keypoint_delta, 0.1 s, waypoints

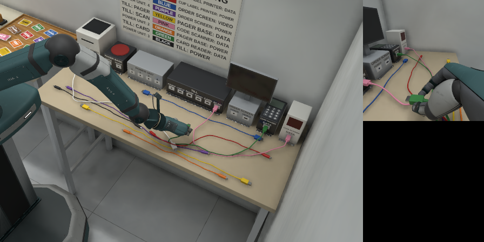R 90 1121 980, 39 74 56, 83 -1 -56, 4, tips 15 34 125, 15 61 126, 7 44 66. Base. Camera 2039, 5 74 67, 100 -6 0

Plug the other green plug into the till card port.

R503495509505499499497499504t500507498i501493498m500500500 B499500500
